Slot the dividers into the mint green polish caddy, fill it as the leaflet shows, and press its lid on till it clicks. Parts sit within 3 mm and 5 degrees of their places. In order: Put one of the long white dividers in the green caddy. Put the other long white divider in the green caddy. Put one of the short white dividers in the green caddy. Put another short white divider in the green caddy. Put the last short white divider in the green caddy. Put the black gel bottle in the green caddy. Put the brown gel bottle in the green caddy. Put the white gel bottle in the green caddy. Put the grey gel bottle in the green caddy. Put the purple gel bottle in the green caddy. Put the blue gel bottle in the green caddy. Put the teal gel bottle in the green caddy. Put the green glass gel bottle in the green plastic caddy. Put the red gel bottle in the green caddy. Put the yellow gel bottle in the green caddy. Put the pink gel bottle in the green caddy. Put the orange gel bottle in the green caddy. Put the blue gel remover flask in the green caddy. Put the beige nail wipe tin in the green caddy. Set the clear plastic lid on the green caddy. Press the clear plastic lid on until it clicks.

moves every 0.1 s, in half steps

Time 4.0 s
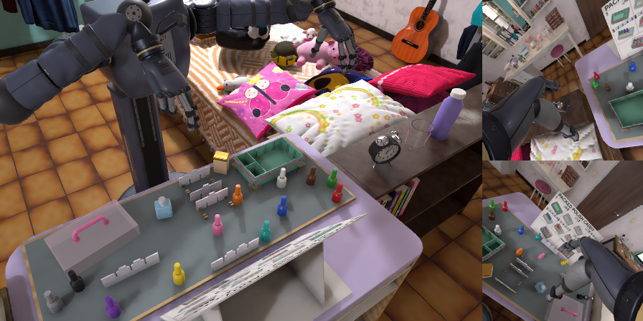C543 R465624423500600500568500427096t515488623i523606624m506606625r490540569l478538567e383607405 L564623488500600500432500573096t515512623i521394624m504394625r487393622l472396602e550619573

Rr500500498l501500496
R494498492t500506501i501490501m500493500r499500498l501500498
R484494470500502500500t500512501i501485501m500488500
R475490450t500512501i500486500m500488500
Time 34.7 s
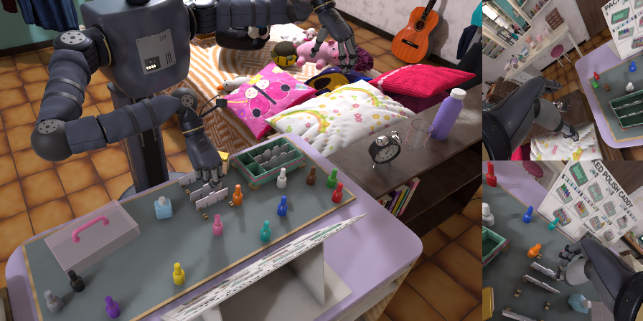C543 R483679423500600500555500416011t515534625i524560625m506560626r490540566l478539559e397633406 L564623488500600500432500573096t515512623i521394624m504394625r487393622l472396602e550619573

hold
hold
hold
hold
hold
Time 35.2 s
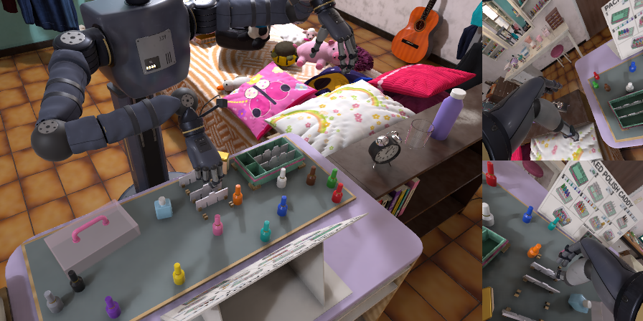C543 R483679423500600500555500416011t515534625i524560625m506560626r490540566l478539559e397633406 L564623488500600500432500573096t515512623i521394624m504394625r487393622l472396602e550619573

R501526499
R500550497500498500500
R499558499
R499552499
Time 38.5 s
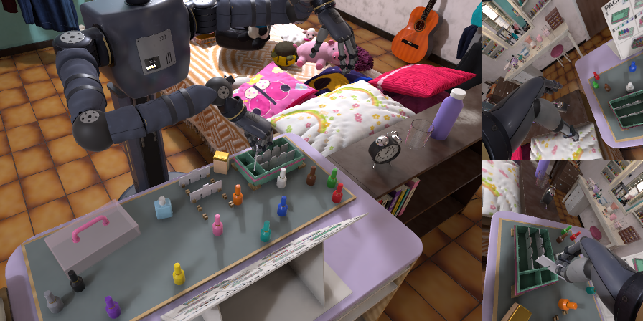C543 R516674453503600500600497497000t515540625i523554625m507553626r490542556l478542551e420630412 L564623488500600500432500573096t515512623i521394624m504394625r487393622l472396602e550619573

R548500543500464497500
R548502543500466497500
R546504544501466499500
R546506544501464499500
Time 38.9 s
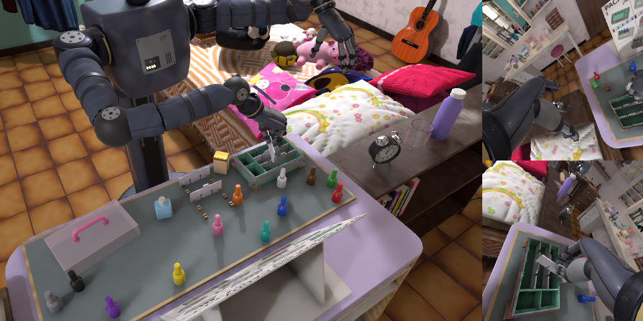C543 R526674462504600501597496524000t515540625i523554625m507553626r490542556l478542551e430632418 L564623488500600500432500573096t515512623i521394624m504394625r487393622l472396602e550619573

R548510543500464497500e549506536
R545514540500466497500
R537524533500468497500
R528532525501472499500
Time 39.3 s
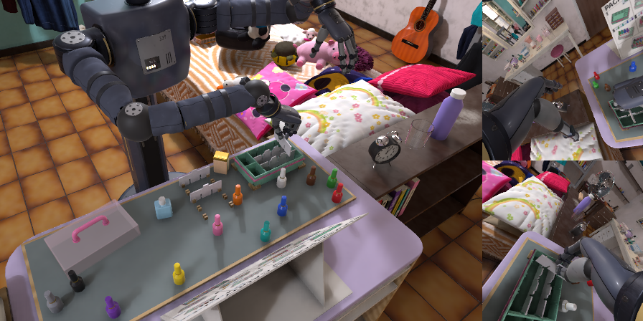C543 R536678471505600503588494548000t515540625i524554625m507553626r490542556l478542551e440634426 L564623488500600500432500573096t515512623i521394624m504394625r487393622l472396602e550619573

R513524512501482499500
R503508503
hold
hold
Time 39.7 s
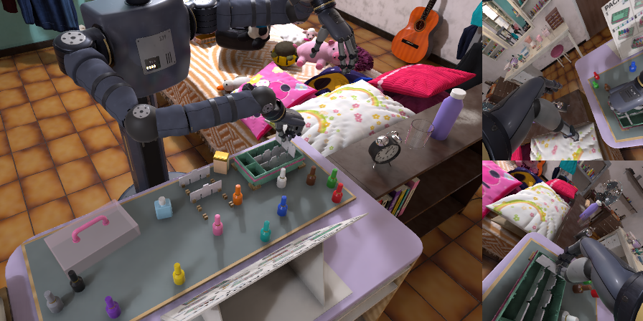C543 R538681472505600504583494555000t515540625i523554625m507553626r490542556l478542551e442637429 L564623488500600500432500573096t515512623i521394624m504394625r487393622l472396602e550619573

hold
hold
hold
hold
R496498502494494497500
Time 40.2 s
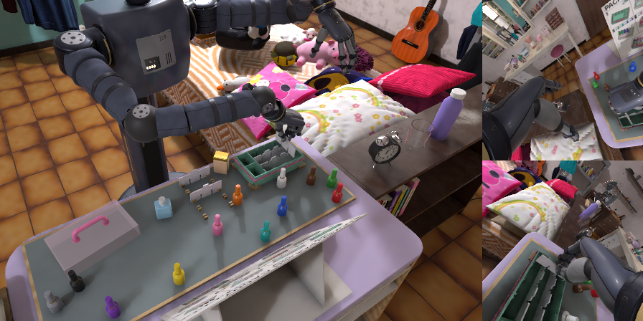C543 R538681472506600503583494555000t515540625i523554625m507553626r490542556l478542551e442637429 L564623488500600500432500573096t515512623i521394624m504394625r487393622l472396602e550619573

R493500502488488495500
hold
R497500500497496497500
hold
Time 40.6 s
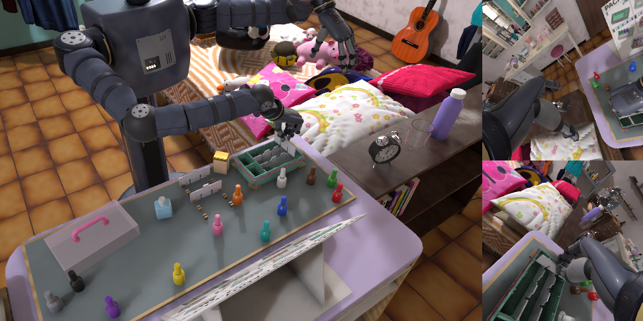C543 R537681473508600499580494560000t515540625i524554625m507553626r490542556l478542551e442637428 L564623488500600500432500573096t515512623i521394624m504394625r487393622l472396602e550619573

R500500500500500500500
hold
hold
R497504503496502499500i500496499r500501500
R494508503493502496500
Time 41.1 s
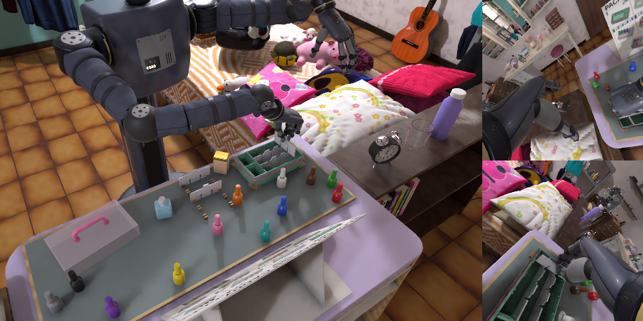C543 R537681473508600497580495559000t515540625i524554625m507553626r490543556l478542551e442637428 L564623488500600500432500573096t515512623i521394624m504394625r487393622l472396602e550619573

R496506502494502495500
R499504501497500497500
R499504501
R497504503501500501500
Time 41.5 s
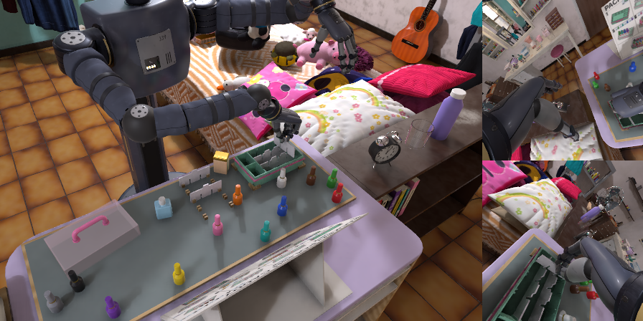C543 R537682473511599494580495559000t515540625i525554626m507553626r490543556l478542551e441637428 L564623488500600500432500573096t515512623i521394624m504394625r487393622l472396602e550619573

R500504500506500503500
R503506497510500507500
R503508494510500507500
R503508494509500505500
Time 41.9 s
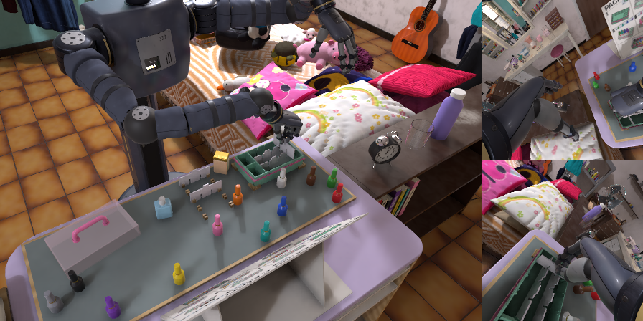C543 R537684473507600500581494559000t515540625i525554626m507553626r490543556l478542551e441639428 L564623488500600500432500573096t515512623i521394624m504394625r487393622l472396602e550619573

R503506497
hold
R500500500
hold
hold
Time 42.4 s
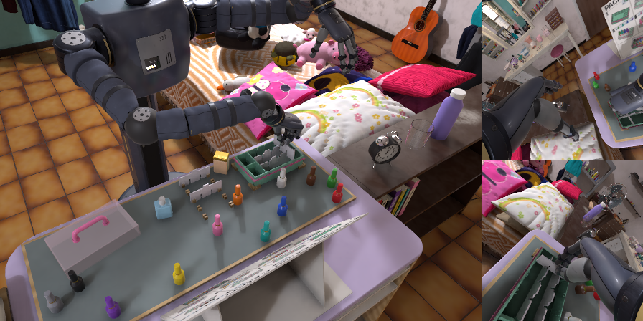C543 R537685472506600502581494559000t515540625i525554626m507553626r490543556l478542551e442640429 L564623488500600500432500573096t515512623i521394624m504394625r487393622l472396602e550619573

R500514500
R500526500
R500530500
R499528499e499508501
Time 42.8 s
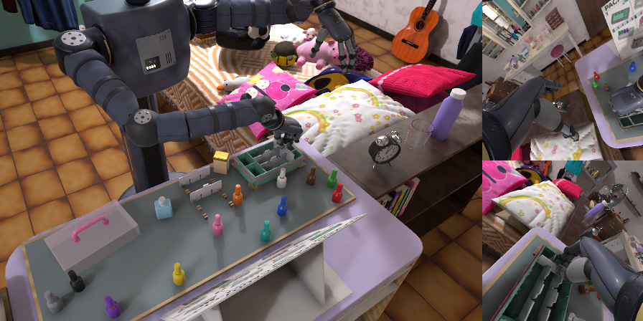C543 R537688472506600502581494559000t515540625i525554626m507553626r490543556l478542551e442642430 L564623488500600500432500573096t515512623i521394624m504394625r487393622l472396602e550619573

R499524499
R500514500
R499508501
hold
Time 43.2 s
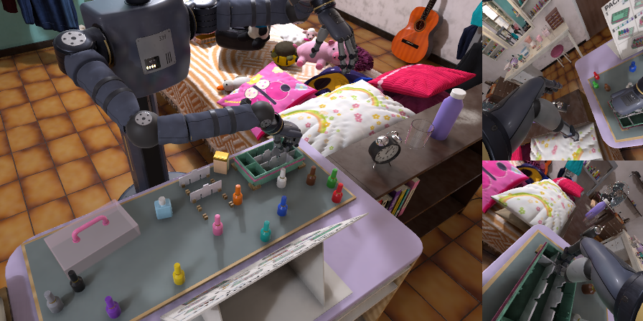C543 R537692472506600502581494559000t515540625i524554626m507553626r490543556l478542551e442643430 L564623488500600500432500573096t515512623i521394624m504394625r487393622l472396602e550619573

hold
R500500500t501507498i499497499m499496498
Rt500503499i500499499m500499499
Rt500499500i500501500m500501500
Rt500498500i500502500m500502500
R499498501t500497500i500504500m500503500
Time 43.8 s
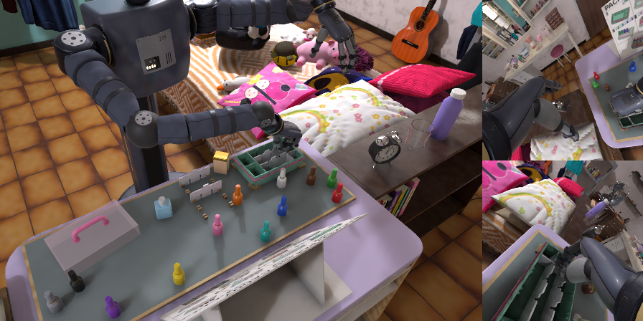C543 R537692472506600502581494559002t516538625i524555626m507555626r490543556l478542551e442643430 L564623488500600500432500573096t515512623i521394624m504394625r487393622l472396602e550619573

R499494501t500496500i500505500m500504500
R500476500i500506500m500505500r500498503l501498502
R499456499500502500500r500499503l500499503
R488448492500514500500i499501500m500501499r500498506l501498506
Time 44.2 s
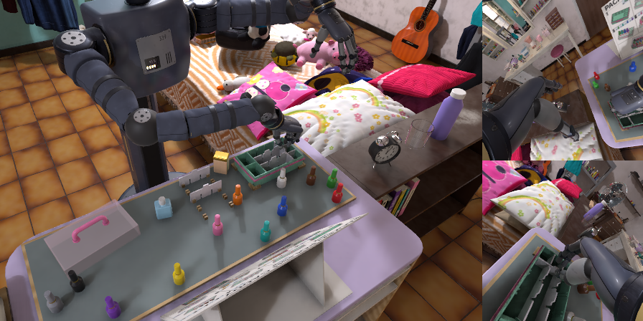C543 R537686472506600502582494557011t515535625i524561625m507560626r490542559l478541553e442641429 L564623488500600500432500573096t515512623i521394624m504394625r487393622l472396602e550619573

R477452484499526501500i500499500r500500504l500499504
R465464476500532503500i500498500
R459476471501534501500r500500502l500500502e460472461
R454486467500536500500r500500502
